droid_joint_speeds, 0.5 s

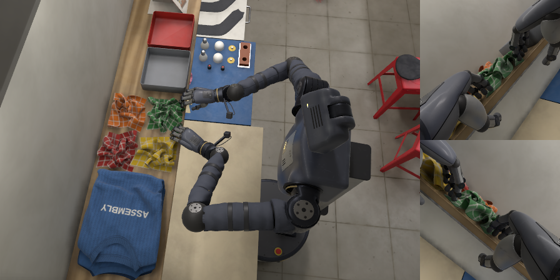R joints 7 51 -27 125 -2 -38 50, 542 -217 404, 60 11 -79, 76 23 61, 46, tips 15 18 124, 21 79 125, 4 79 125, -12 77 121, -28 79 109. L joints 87 15 -119 111 -5 -71 110, 538 -71 403, 55 -21 -81, -72 36 -59, 49, tips 15 -19 124, 21 -83 125, 4 -82 125, -12 -80 122, -27 -82 109. Torso joints 930. Base. Camera 323 505 1784, 6 -39 -92, -98 -19 1

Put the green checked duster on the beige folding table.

[-0.21, -0.11, 0.14, -0.01, -0.27, 0.19, 0.08, 0.65, 0.002, 0.018, -0.004, 0.000, -0.010, -0.002, 0.000, -0.008, -0.002, 0.000, -0.004, 0.000, 0.000, -0.003, 0.000, -0.12, -0.02, -0.04, 0.01, -0.29, -0.20, 0.08, 0.62, 0.000, -0.010, -0.001, 0.000, 0.016, 0.000, 0.000, 0.016, -0.001, 0.000, 0.009, 0.000, 0.000, 0.012, 0.000, 0.001, 0.000, 0.000, 0.000]
